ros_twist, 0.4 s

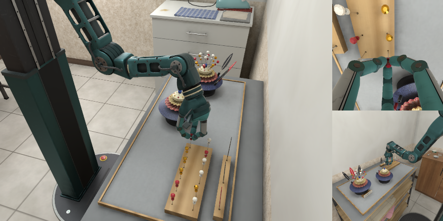R 540 -94 97, -3 0 -100, -84 54 2, 8, tips 0 -11 152, 11 6 152, -11 6 152. Base. Camera 638 -674 675, -24 74 -63, 95 30 -1

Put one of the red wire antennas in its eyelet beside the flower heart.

twist: {linear: {x: -0.013, y: 0.120, z: 0.120}, angular: {x: -0.27, y: 0.16, z: 0.22}}
gripper: {position: 0.000}
thumb: {thumb_x: 0.000, thumb_y: 0.008, thumb_z: -0.003}
index: {index_x: -0.008, index_y: -0.005, index_z: -0.006}
middle: {middle_x: 0.006, middle_y: -0.004, middle_z: -0.003}
cmd_vel: {linear: {x: 0.000, y: 0.000}, angular: {z: 0.000}}
